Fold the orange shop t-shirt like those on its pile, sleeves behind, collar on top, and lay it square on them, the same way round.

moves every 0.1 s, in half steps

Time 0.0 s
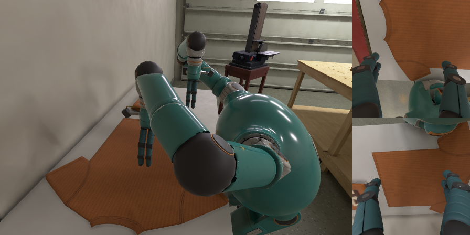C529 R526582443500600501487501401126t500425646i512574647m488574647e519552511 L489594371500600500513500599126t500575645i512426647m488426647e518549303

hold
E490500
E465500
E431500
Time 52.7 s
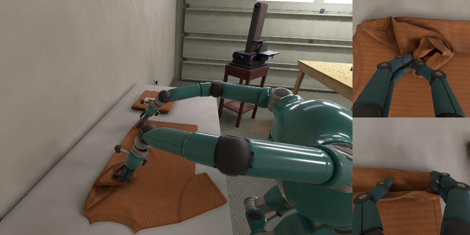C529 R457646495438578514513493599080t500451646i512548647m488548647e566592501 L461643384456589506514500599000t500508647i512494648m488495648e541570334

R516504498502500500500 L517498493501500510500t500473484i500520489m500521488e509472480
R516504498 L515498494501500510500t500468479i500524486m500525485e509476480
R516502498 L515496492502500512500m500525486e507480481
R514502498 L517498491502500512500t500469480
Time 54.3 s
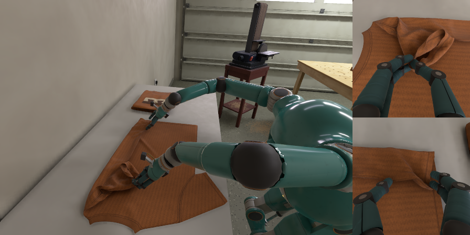C529 R472647493439577515514492599080t500451646i512548647m488548647e575589514 L475643379431571509513500599000t500506646i512496647m488495648e547562318

R518502497 L516508496501500510500
R518502497 L518508495501500510500
R518500497 L515508494501500510500
R518498497 L515508494501500510500
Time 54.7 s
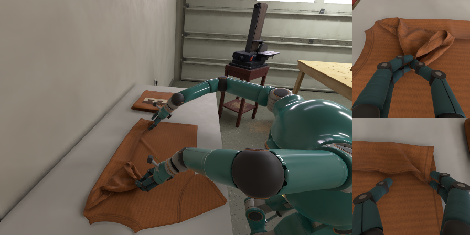C529 R476648492439577515514492599080t500451646i512548647m488548647e577589516 L478645378425566510513500599000t500506646i512496647m488495648e547565315

R516500498 L516508496501500510500
R516500498 L516506496501500510500
R518500497 L515506494501500510500
R518500497 L515508494501500510500
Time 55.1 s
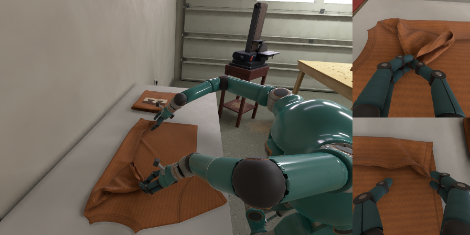C529 R480648492439577515514492599080t500451646i512548647m488548647e579588519 L481646376421560511513500599000t500506646i512496647m488495648e547568312

R512502498 L512506496
L506502499500500502500
hold
R500500500
hold
Rt500501500m500499500
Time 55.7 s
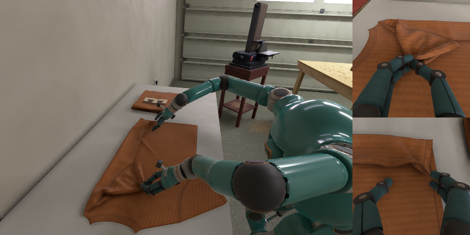C529 R481648491439578515514492599080t500451646i512548647m488548647e580588520 L483647376420558511513500599000t500506646i512496647m488495648e547569312

R506492499496504499500t500510500i500491500m500491500 Lt500475484i500518490m500520489
R514480500489512496500t500512500i500489500m500488500 Lt500493494i500502497m500503496
R520470501483516492500i500489500m500488500 L500500500t500514499i500485500m500485499
R522468501482518490500t500510500i500488500m500488500 Lt500520499i500480500m500480499
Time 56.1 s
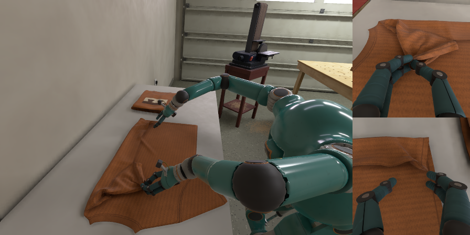C529 R483644491442580514521498598060t500461646i512539647m488538647e581586521 L483647376420558511513500599000t500507645i512493646m488494646e547569312

R523468503482518490500t500511500i500488500m500488500 Lt500523500i500478501m500478500
R521470503482518490500t500505500i500496500m500497500 Lt500513500i500487500m500487500
R521470503482518490500t500509498i500493499m500493499 Lt500504500i500495500m500495500
R521470503483518492500t500504500m500496500
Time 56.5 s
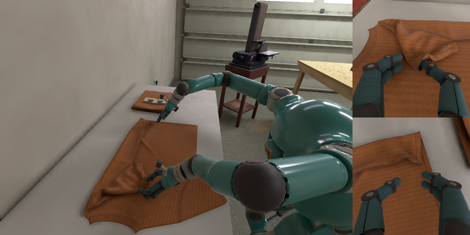C529 R488638492450586510535509593043t500470646i512530647m488529647e583582522 L483647376420558511513500599037t500528645i512474646m488474646e547569312

R522470501483518492500t500509498i500493499m500493499 Li500501500m500501500
R522470501482518490500t500517495i500486497m500487497
R527478502484522490500t500504499i500497499m500496499e509480505 L502496500500500498500
R535488503488528490500t500495502i500502501m500503501 L508488499499500496500
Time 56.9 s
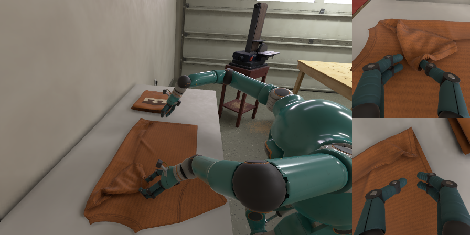C529 R494632492457590506549518585018t500483642i512519645m488519645e585579523 L483647376420559511513500599035t500527645i512475646m488475646e547569311

R541496502490532489500 L514484498499500492500
R543496502490534489500t500494502 L514484498499500492500e508474499
R543498504490534489500 L512484498499500492500
R541498504490532489500 L512484498497502490500
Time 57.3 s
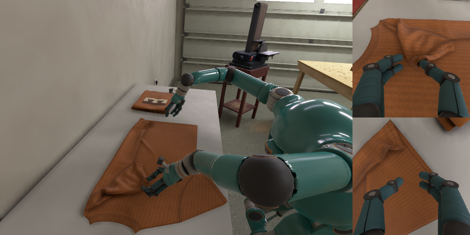C529 R503631493466594509570518569033t500474646i512524647m488525647e588577525 L486643376423563511513500599035t500527645i512475646m488475646e549564311

R541498502490532489500 L508484499496500488500
R541496502490534489500 L500476502498500486500
R541498502490534489500 L497474507498500486500
R543498504490534489500 L497474507498500484500
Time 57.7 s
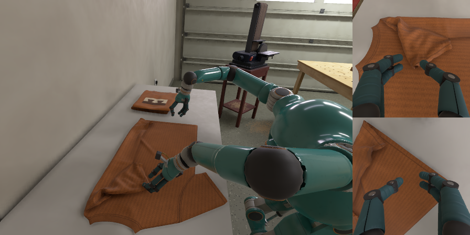C529 R513630494476597510586517548033t500474646i512524647m488525647e591575527 L486639376430570509514501599035t500527645i512475646m488475646e551559311

R543498504490532489500 L497474507498500484500
R541498504490532489500 L497474507498500484500
R541498502490532489500 L497476507498500484500e506474513
R541498502490534489500 L495474507498500486500e505474518
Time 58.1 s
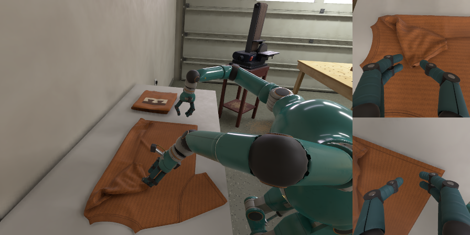C529 R522630495486599508596512524033t500474646i512524647m488525647e594574529 L486633378439579508514500599035t500527645i512475646m488475646e552553313

R541498504490534489500 L497472507498498486500
R541498504490532487500 L497474507498498484500
R543498504490534487500 L497476507498500484500
R543496504490534489500 L497474508498500484500
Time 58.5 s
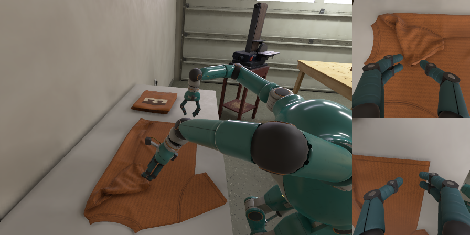C529 R532629495496600503600504497033t500474646i512524647m488525647e599573531 L485628379448585507514500599035t500527645i512475646m488475646e553550316

R531498504493524493500 L499482506498500488500
hold
R502500500
hold
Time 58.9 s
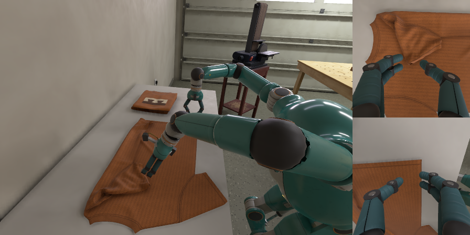C529 R536629496499600500599501487033t500474646i512524647m488525647e602573532 L485625380452588506514500599035t500527645i512475646m488475646e553549318

hold
R500502500 L512500498502492498500
R500504500 L529502494505482495500
R500506500 L539502492507476493500e509488495
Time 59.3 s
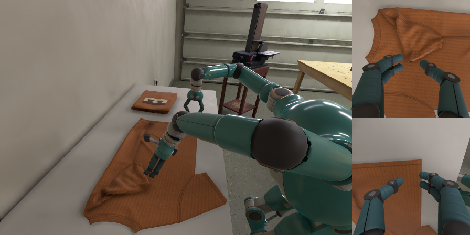C529 R536629496499600500599501487033t500474646i512524647m488525647e602573532 L488626379454588505507498600035t500527645i512475646m488475646e553549317

R500506500 L542504494507472491500e510484499
R500506502 L544504494507472491500e508488499
R500506502 L544504494507472491500e509490493
R502506500 L543504492509472491500e507494493
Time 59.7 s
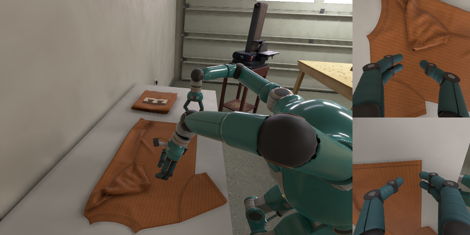C529 R536631496499600500599501487033t500474646i512524647m488525647e602574532 L498627377459591500486493599035t500527645i512475646m488475646e555546316

R502506500 L544506494509472491500e507492495
R500508502 L541504492507474491500
R500510502 L542504494507474491500
R502508500 L544504494507472491500e501512482
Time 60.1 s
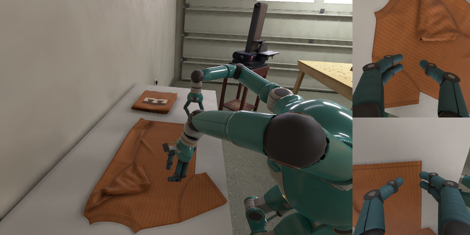C529 R536632496499600500599501487033t500474646i512524647m488525647e602574533 L508628376465594498465489593035t500527645i512475646m488475646e557544314

R502508500 L543504492507472491500e501514480
R500510500 L543506490507472491500
R500510500 L544504494507474491500
R502510500500500498500 L542504494509474491500
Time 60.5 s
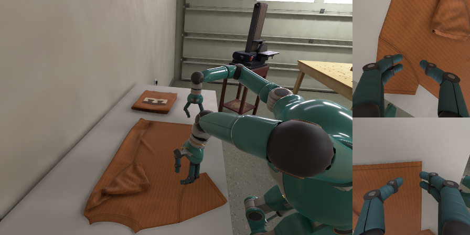C529 R536634496499600500599501487033t500474646i512524647m488525647e602575533 L516629374471596496448488585035t500527645i512475646m488475646e558546311

R502510500 L541504492509472491500
R500510500 L541504492506472489500
R500510502 L543504492507474491500
R502510502 L544506494507474491500
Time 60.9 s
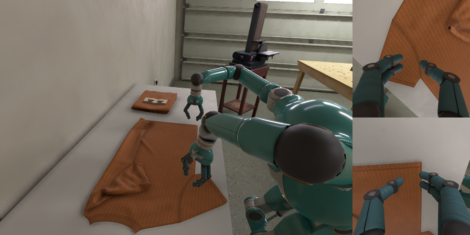C529 R537637496500600500599500487033t500474646i512524647m488525647e602575533 L527630372480598497429487569035t500527645i512475646m488475646e560546307

R502510500 L542506494507472491500e510494488
R502510500 L541504492507472491500
R502510502 L543504492507474491500
R500508502 L543504492507474491500e506516475
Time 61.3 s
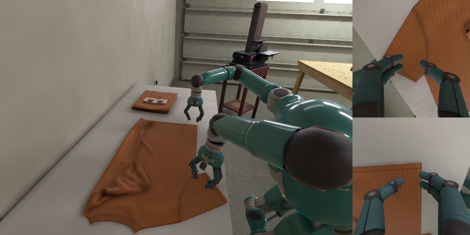C529 R537638496500600500599500487033t500474646i512524647m488525647e602576533 L535630371486599498417489554035t500527645i512475646m488475646e562546304

R500508500 L543504492509472491500e506522475
R500508500 L535512493507476491500
R502508500 L524520497503480492500
R502508502 L518524497499482494500
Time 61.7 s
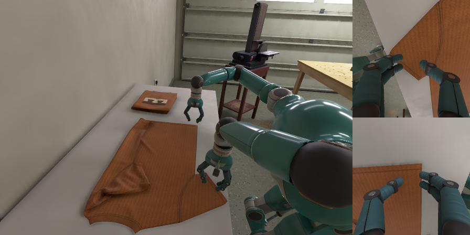C529 R537640496500600500599500487033t500474646i512524647m488525647e602576533 L544633369493600501407493535035t500527645i512475646m488475646e563549300

R500508502 L516526498499482494500
R500506500 L516526498501482494500
R502506500 L516526498501482494500
R502506500 L516526498499482496500
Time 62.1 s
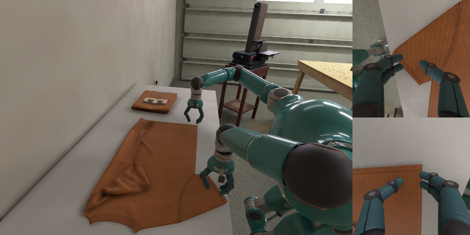C529 R537642496500600500599500487033t500474646i512524647m488525647e602577533 L548639369497600500403497522035t500527645i512475646m488475646e561551301

R500506500 L516526498499484496500
L514520498499488496500
hold
hold
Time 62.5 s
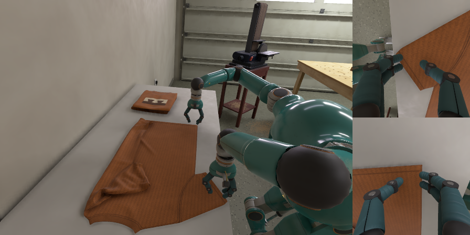C529 R537643497500600500599500487033t500474646i512524647m488525647e602577533 L551643368500600500401500514035t500527645i512475646m488475646e560552302

R500500500
R500508500 L500508500
R500516500 L500516498
R500520500 L502520498
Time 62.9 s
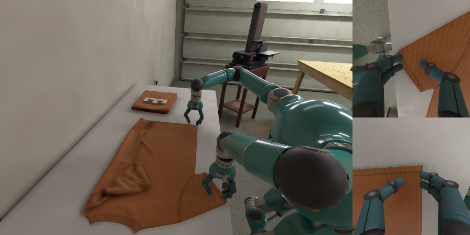C529 R537645496500600500599500487033t500474646i512524647m488525647e602578533 L551645368500600500401500514035t500527645i512475646m488475646e559553302

R500520500 L502520498e495502505
R500518500 L502518498
R500516500 L502516500
R500510500 L502512500
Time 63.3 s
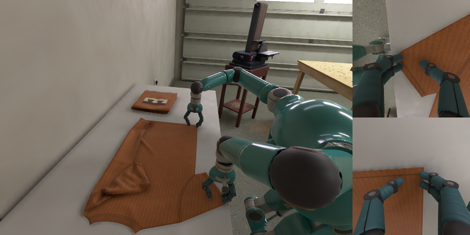C529 R537649496500600500599500487033t500474646i512524647m488525647e602579533 L551649368500600500401500514035t500527645i512475646m488475646e558554303

R500504500
hold
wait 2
R500502500 L500502500
R500504500 L500504500
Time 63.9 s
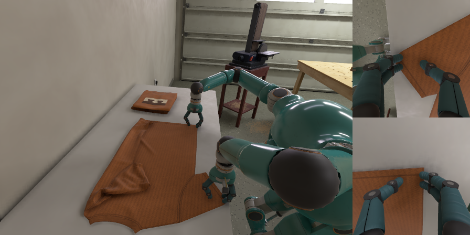C529 R537649496500600500599500487033t500474646i512524647m488525647e602579533 L551649368500600500401500514035t500527645i512475646m488475646e558554303

R500506500 L500506500
R500508500
R500508500 L500504500t500499500
R500506500 L500506500t500496499i500503499m500503499
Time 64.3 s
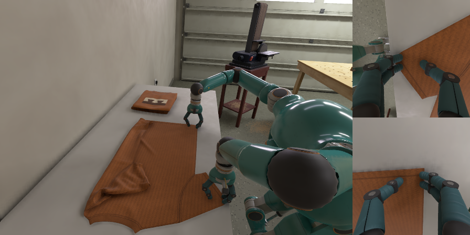C529 R537650496500600500599500487033t500474646i512524647m488525647e602580533 L551650368500600500401500514035t500527645i512475646m488475646e557555303

R500508500 L498508500t500492498i500506499m500506499
Ri500501500 L498506500
Lt500495499
R500506500t500499500 Lt500498500
Lt500500501i500500501m500500501
Lt500501501m500499501
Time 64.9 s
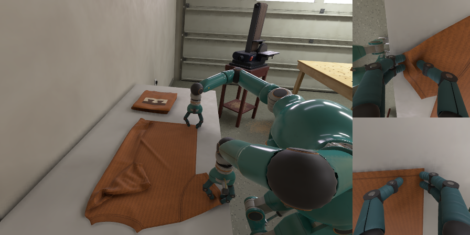C529 R537650496500600500599500487034t500474645i512524646m488525646e601580533 L551650368500600500401500514023t500520644i512480646m488480645e557555303

Li500499501
Lm500499501
Ri500502500 Lt500502501
Ri500502501
Rt500501501i500500501m500499501
R498506500t500504500i500496500m500495500 L498506498t500494498i500505499m500505499
R494506501t500505500 L494506499t500484494i500512496m500512497
R494506501t500506500i500495500m500495500 L492504499t500475488i500520492m500519493
R494506501t500505500i500496500m500495500 L492504501t500478489i500518493m500518493
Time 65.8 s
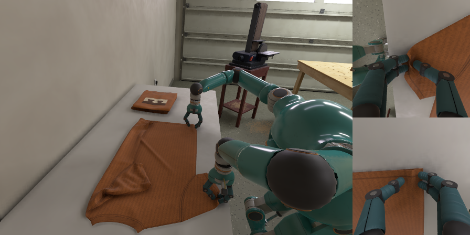C529 R537650496500600500599500487027t500477645i512522646m488522646e601580533 L550650368500600500401500514009t500512642i512487644m488487644e557555303

R494506503t500505500i500496500m500495500 L494502501t500485493i500513495m500513495
R494506503t500505500i500496500m500495500 L494502501i500511497m500511497
R494506501t500505500i500496500m500495500 L494504501t500488495i500512496
R494506501t500504500i500496500m500495500 L494506501t500487494i500513495m500512496
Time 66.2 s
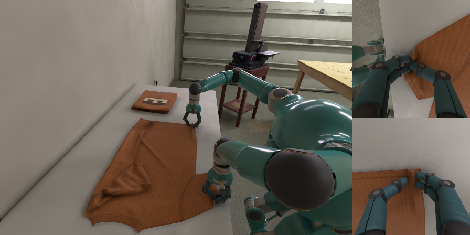C529 R535650497500600500599500487016t500484645i512517646m488516646e600580533 L549651368500600500401500514000t500504639i512492643m488494642e557556304

R496506503t500505500i500496500m500495500 L492506501i500514494m500512495
R494506503t500504500i500496500m500495500 L492506501t500486493
R494506501t500504500i500496500m500495500 L492506501i500515494m500513495
R494506501t500504500i500496500m500495500 L492506501m500513494
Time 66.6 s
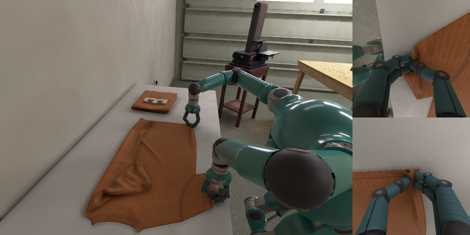C529 R534650497500600500599500487006t500489645i512513646m488511646e599581532 L548651368500600500401500514000t500504640i512492643m488494643e556556304

Rt500504500i500496500m500495500 Lt500486492
Rt500504500i500496500m500495500 L496506499t500485492i500516493m500514494
Rt500504500i500496500m500495500
Rt500501500i500495500m500494500
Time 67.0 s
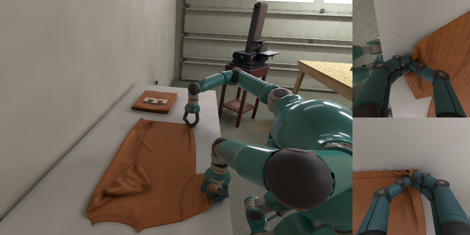C529 R534650497500600500599500487001t500491646i512509647m488508647e599581532 L547651369500600500401500514000t500504640i512492644m488494644e556556304

Rt500500499i500495500m500499499 Lt500484491
Ri500494500 L498506500i500517493m500514493
Rt500501499i500494499
Rt500501500i500494500
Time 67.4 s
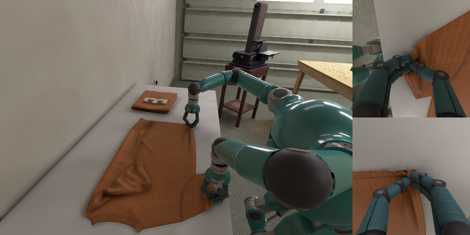C529 R534650497500600500599500487000t500489646i512505647m488508647e599581532 L547651369500600500401500514000t500504641i512492644m488494644e556556304

Rt500503499i500497499m500497499
Rt500513494i500490495m500489496 Li500517492
Rt500524487i500482490m500481491
Rt500528483i500478487m500478488
hold
Rt500526484i500479488
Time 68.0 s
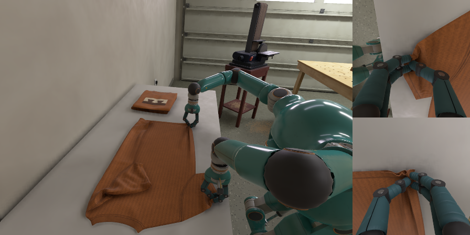C529 R534650497500600500599500487000t500491645i512504646m488505646e599581532 L547651369500600500401500514000t500504641i512492644m488494644e556556304

R498500502 L498498500502500498500
R496492503500502498500 L494490501
R494490501 L488484502m500515493
R494492501500500498500 L486484502500498498500
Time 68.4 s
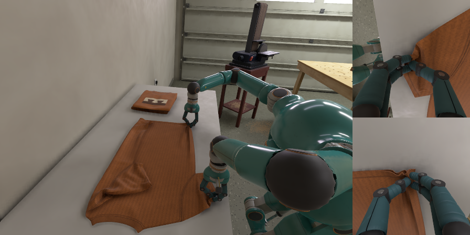C529 R533649497501600500599499486000t500491645i512504646m488504645e598581532 L546649369501600501401500514000t500504641i512492644m488495644e557555303

R494494501 L482484501
R492494501499500496500 L480482503499500496500t500483490
R492494501 L478478503
R490494501499500496500 L476478503499500496500i500518492
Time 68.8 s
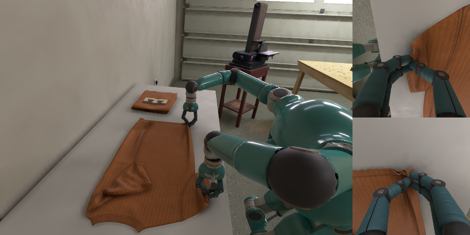C529 R532648497503600500599497486000t500491645i512504646m488504645e597581531 L542645369503600500401503513000t500504641i512492645m488495644e557554304

R492492501499500496500 L474476504499500496500
R490492501499500496500 L472474504499500496500
R490492501499500496500 L472474504499500496500t500482490m500515492
R490490501499500494500 L470472504497500494500
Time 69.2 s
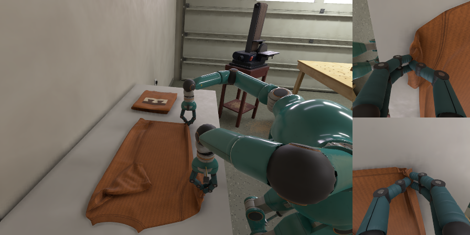C529 R530646498506600499599494486000t500491645i512504646m488504645e594581529 L537640370506600500401506513000t500504641i512493645m488495644e557553305

R488490502499500494500 L468470505499500494500
R488490502501500496500 L466470505499500496500
R488490502501500496500 L466470505499500496500t500482489i500519491m500516492
R488490502499500494500 L464468505499500494500e493490521
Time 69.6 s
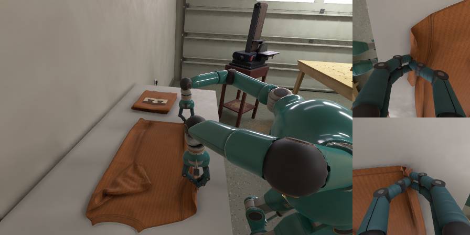C529 R527643498510599499599490486000t500491645i512504646m488504645e590581527 L529632371510600499401510513000t500504642i512492645m488495644e556553308

R488490502499500494500 L464468505499500494500
R488490502499500494500 L464468505499500494500
R488490502499500494500 L464468505499500494500
R488490502499500494500 L464468505499500496500t500481489
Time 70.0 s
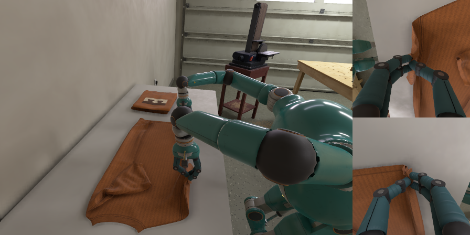C529 R525641498515599498598485487000t500491645i512504646m488504645e587581525 L521625372515599499402515513000t500504642i512493645m488495644e554551313

R488490502499500496500 L466468505499500496500
R488490502499500496500 L466468505499500496500
R490490501499500494500 L468470505497500496500
R490492501499500494500 L468472505497500494500
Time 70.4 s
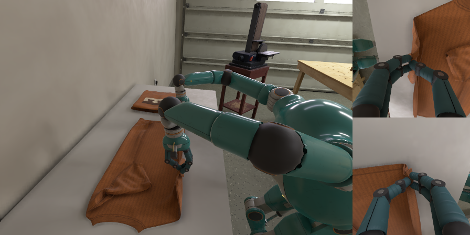C529 R522639499519598498597481487000t500491645i512504646m488504645e583581522 L514618373518598498403518513000t500504642i512492646m488495645e551551318

R490492501499500496500 L468472505499500494500
R490492503499500496500 L470474504
R490492501499500496500 L474474504500500498500
R492492501501500496500 L476476503499500496500m500517491
